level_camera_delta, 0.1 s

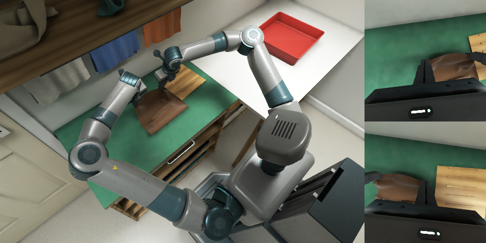R -111 836 735, -29 94 19, 72 9 69, 2. L -241 836 622, -16 94 31, 75 -9 65, 2. Base. Camera 903, 0 85 52, 100 0 0

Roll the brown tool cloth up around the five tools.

R510483489505500504498 L510483489505500505498 B500500500
